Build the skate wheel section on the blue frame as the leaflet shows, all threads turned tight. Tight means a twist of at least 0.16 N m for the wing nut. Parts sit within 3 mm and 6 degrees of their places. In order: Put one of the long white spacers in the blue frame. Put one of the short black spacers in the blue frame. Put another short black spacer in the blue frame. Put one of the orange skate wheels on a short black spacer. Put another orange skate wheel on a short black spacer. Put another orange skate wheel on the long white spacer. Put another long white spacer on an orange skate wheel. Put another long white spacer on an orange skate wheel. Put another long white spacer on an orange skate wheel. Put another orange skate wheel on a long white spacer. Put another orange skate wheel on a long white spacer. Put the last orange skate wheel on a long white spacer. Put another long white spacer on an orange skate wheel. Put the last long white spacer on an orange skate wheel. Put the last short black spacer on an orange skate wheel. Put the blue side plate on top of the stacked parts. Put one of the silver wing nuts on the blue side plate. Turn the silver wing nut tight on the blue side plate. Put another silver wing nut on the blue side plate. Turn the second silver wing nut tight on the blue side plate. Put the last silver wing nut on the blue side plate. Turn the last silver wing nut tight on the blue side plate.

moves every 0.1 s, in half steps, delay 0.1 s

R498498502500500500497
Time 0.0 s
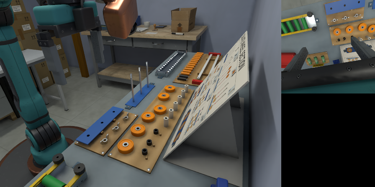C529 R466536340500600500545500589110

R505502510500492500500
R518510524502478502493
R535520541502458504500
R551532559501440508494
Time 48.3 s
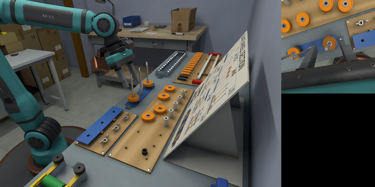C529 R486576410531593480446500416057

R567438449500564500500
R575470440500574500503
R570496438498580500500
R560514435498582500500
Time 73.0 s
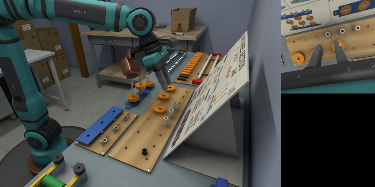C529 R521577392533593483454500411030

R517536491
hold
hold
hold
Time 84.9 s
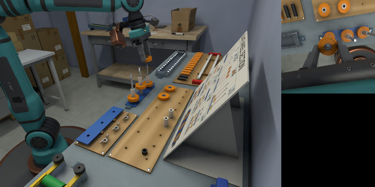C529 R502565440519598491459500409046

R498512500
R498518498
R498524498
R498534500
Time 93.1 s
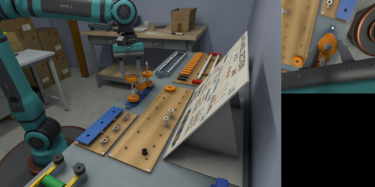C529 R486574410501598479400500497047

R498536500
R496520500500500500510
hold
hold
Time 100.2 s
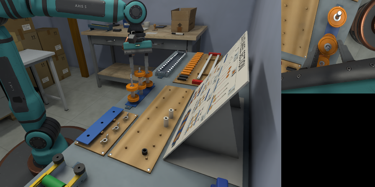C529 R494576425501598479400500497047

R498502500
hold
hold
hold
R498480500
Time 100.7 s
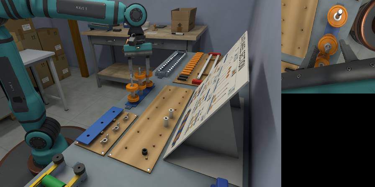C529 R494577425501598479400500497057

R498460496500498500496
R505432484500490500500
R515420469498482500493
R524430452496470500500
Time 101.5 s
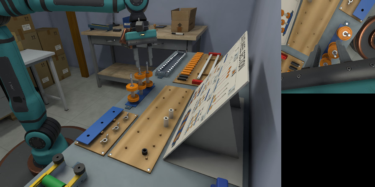C529 R500563414507597477404500473035

R538510427492454497497
R538518427492454495500
R538524429492454495500
R538532429493454493500
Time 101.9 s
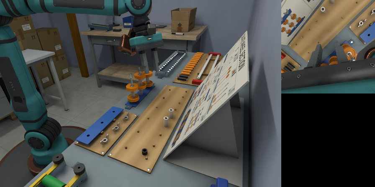C529 R507566402514596476414500449032

R538538429493454493500
R538544427493454493500
R536550427493454493500
R536556427495454494500
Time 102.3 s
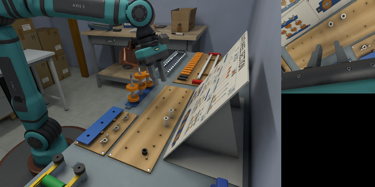C529 R513572391524594477430500428032

R536556431495456494500
R529554444497464494500
R519550461496474496500
R510532481
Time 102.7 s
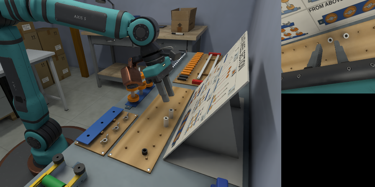C529 R519582380531593482449500414032

R503516492
hold
hold
hold
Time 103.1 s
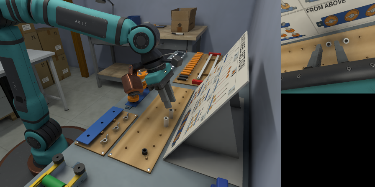C529 R520585378533593482453500412032

R500514500
R500530500
R500544500
R498544502
R498534502
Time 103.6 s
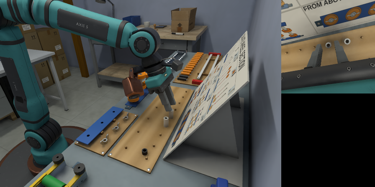C529 R520589378533593482452500412032

R498522502
R498510500
hold
hold
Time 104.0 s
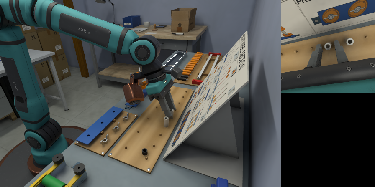C529 R520594378533593482452500412032

R498498500500500500476
hold
hold
hold
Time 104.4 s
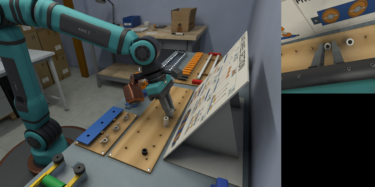C529 R520595378533593482452500412015

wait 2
R498480500
R500460504
R502434524
R504418549
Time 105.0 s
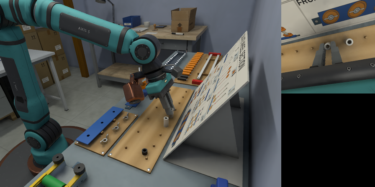C529 R520593378533593482452500412015

R508412577
R512412597
R513416607
R510418613
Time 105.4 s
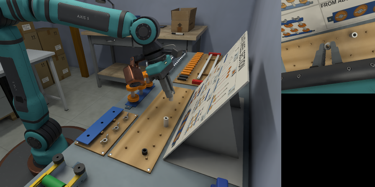C529 R521581386533593482452500412015

R504420615
R496424618
R482432619
R466442620
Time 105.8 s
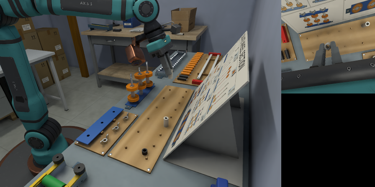C529 R523567407533593482452499412015

R442458616
R424474610
R413488599
R412498589
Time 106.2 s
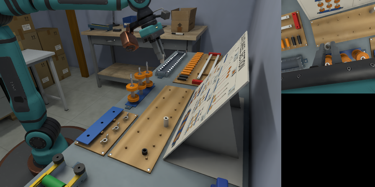C529 R516559426533593481452499412015

R426510570
R446518550
R470518528
R485510511
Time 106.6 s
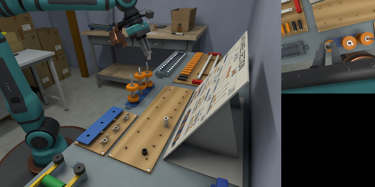C529 R504560439533593482452500412015

hold
hold
hold
R498500500
R498504500
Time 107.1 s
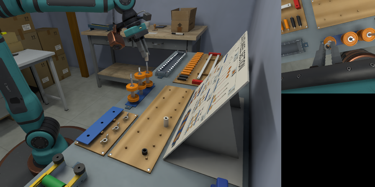C529 R503561440533593482452500412015

R498510500
R498518500
R498532500
R498548500
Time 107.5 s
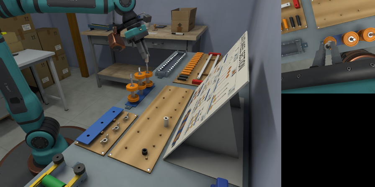C529 R503564440533593482452500412015

R498558500
R498560500
R498546500
R498528500500500498510
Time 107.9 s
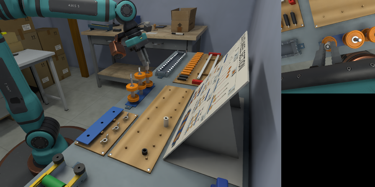C529 R503573440533593482452500412015

hold
hold
hold
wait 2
R498478500
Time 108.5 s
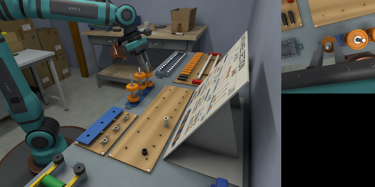C529 R503576440533593482452500412025

R498456496
R500424482
R503408460500500500503
R510424425500502500500
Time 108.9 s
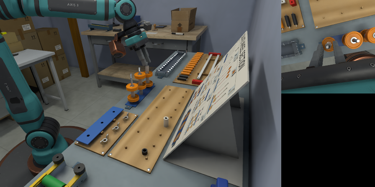C529 R503568439533593482452500412025

R515454389500504500504
R519482365
R520496355500504500500
R520510353500504500500
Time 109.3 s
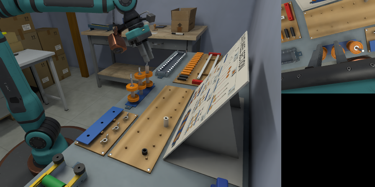C529 R506561422533593482451500413029

R522522355498506500500
R522538357
R520552363498504500500
R519564367500504500500
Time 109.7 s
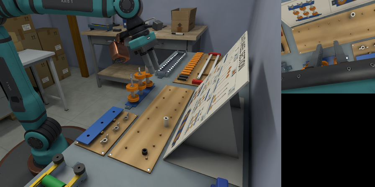C529 R509565399532593481449500414029

R517570369
R519572375498504500500
R516570383498504500500
R512564409
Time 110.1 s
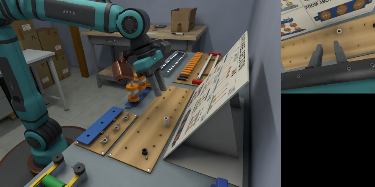C529 R512575380532593481448501414029

R507556438
R503538468
R501520486498502500500
hold
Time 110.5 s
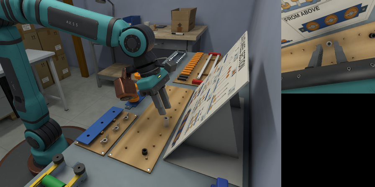C529 R514584368532593481447500415029

hold
R498498502
hold
hold
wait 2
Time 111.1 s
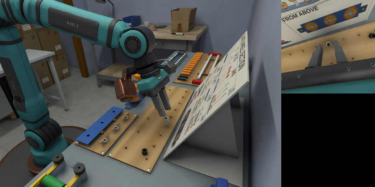C529 R514585367531593480447500415029

hold
R500512502
R500528502
R500542502
R500546502
R498536502
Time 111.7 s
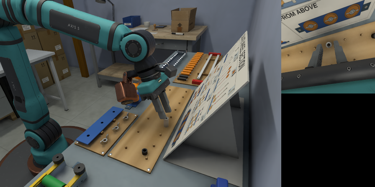C529 R514589367531593480447500416029

R498524500
R498510500
R498504500
hold
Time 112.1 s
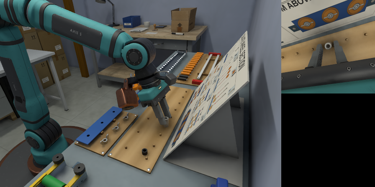C529 R514594368531593480446500416029

R498498500500500498479
hold
hold
hold
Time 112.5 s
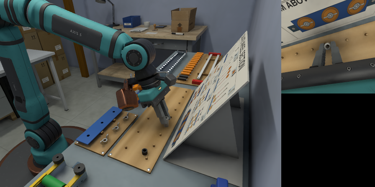C529 R514595367532593480447500416015

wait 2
R498478502
R496458506
R482430525
R466414547
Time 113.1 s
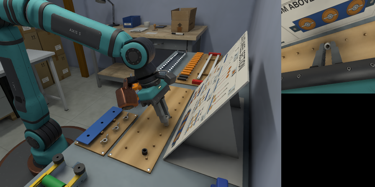C529 R514593367532593480446500416015

R450406572500500500500
R438408587
R432414597
R429416598
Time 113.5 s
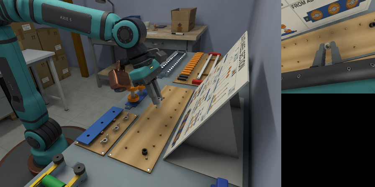C529 R508578377532592480446500416015

R429418602
R429422602
R427432604
R429448600
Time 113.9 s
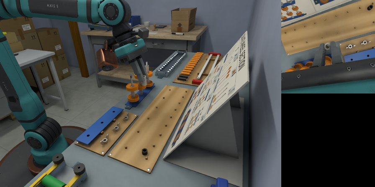C529 R497565394532592479446500416015

R441478583
R459504559
R477514534
hold
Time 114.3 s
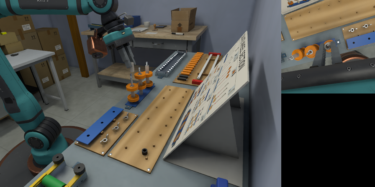C529 R487560408532592479446500416015

hold
hold
hold
R498502500
R498506500
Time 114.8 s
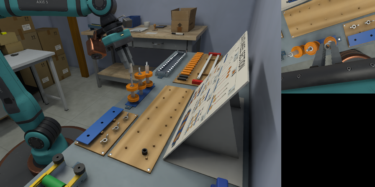C529 R486561410532593480446500416015

R498512500
R498518500
R498532502
R498546502
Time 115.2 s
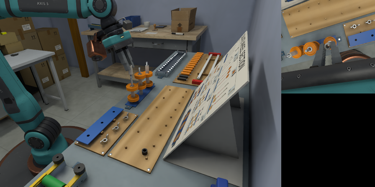C529 R486564410532593480446500416015

R498558502
R498560500
R498546500
R498528500502500500510
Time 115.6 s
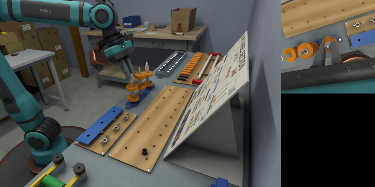C529 R486573410532593480446500416015

R498510502500500500500
hold
hold
R498498500
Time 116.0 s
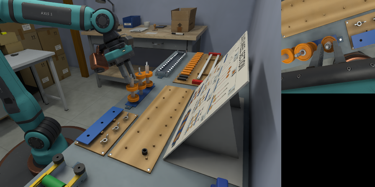C529 R486575410532593480446500416025

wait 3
R500480500
R503460494
R518436477500504500500
R536426455500506500503
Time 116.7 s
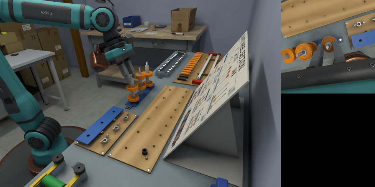C529 R486574410532593480446500416025

R558442427500510500500
R572468404500514500500
R572496386500516500500
R561514375500518500500
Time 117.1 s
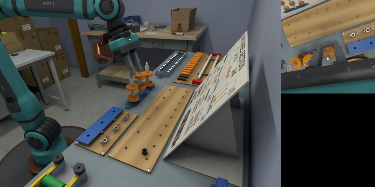C529 R492564402531593479444500417028

R539528367498520500500
R519536365498520498503
R499546365498520498500
R485550366498520498500
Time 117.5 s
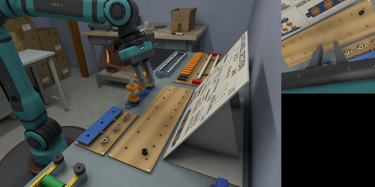C529 R502568379528593476434500424031

R475554369498520500500
R471558371498520500500
R468560375500518500500
R470558383500518500500
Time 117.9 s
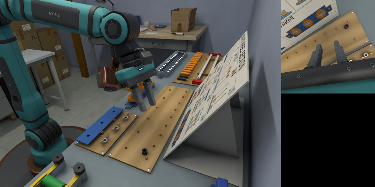C529 R500576358526593473427500432031

R476554410
R483548438498510500500
R491532469
hold
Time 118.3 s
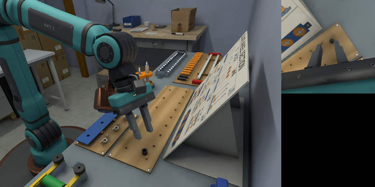C529 R496586341524593471422501438031

hold
hold
hold
R498514502
R498532502
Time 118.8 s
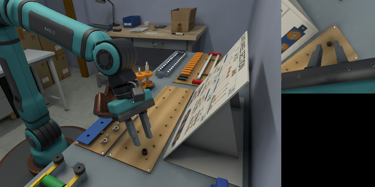C529 R495588339523593470421500439031

R498548502
R500550500
R500540500
R498524502
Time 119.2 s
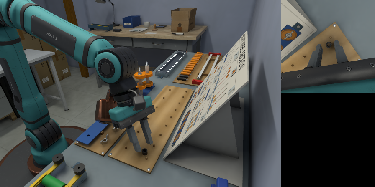C529 R495594339523593470421500439031

R498512502
hold
hold
R498498500500500500477
